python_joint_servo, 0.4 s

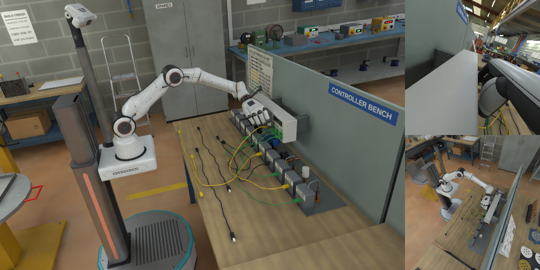R joints -9 51 67 140 -88 -17, 818 -112 191, 32 -38 -87, -11 -93 36, 0, tips 21 54 153, 25 83 157, 9 64 89, -14 62 79, -32 59 72. Torso joints 546. Base. Camera 238 -1368 912, 15 87 -47, 97 -22 -11
arm.servo_j([-0.161, 0.896, 1.178, 2.446, -1.544, -0.291])
arm.gripper.move(0.000)
arm.move_thumb(0.021, 0.054, 0.153)
arm.move_index(0.025, 0.083, 0.157)
arm.move_middle(0.009, 0.064, 0.089)
arm.move_ring(-0.014, 0.062, 0.079)
arm.move_little(-0.032, 0.059, 0.072)
torso.move(0.546)
base.move(0.000, 0.000, 0.000)

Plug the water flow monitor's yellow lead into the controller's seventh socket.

arm.servo_j([-0.171, 0.893, 1.183, 2.454, -1.552, -0.287])
arm.move_thumb(0.027, 0.071, 0.145)
arm.move_index(0.029, 0.063, 0.146)
arm.move_middle(0.009, 0.065, 0.088)
arm.move_little(-0.031, 0.059, 0.072)
